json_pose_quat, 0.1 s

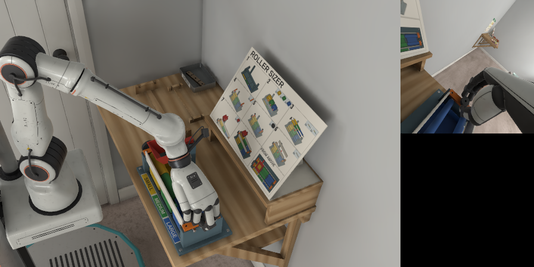R 450 -300 118, -1 1 -100, 21 -98 -1, 22, tips 22 46 176, 34 89 177, 9 90 176, -14 57 91, -30 56 82. Base. Camera 135 -995 1232, 29 65 -71, 92 -39 2
{"arm": {"position": [0.450, -0.300, 0.118], "rotation": [0.003, -0.994, -0.106, 0.005], "gripper": 0.022, "thumb": [0.022, 0.046, 0.176], "index": [0.034, 0.089, 0.177], "middle": [0.009, 0.090, 0.176], "ring": [-0.014, 0.057, 0.091], "little": [-0.030, 0.056, 0.082]}, "base": [0.000, 0.000, 0.000]}

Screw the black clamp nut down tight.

{"arm": {"position": [0.452, -0.301, 0.119], "rotation": [0.004, -0.998, 0.056, 0.002], "gripper": 0.006, "thumb": [0.023, 0.060, 0.171], "index": [0.033, 0.082, 0.175], "middle": [0.008, 0.084, 0.174], "ring": [-0.014, 0.057, 0.087], "little": [-0.029, 0.056, 0.079]}}
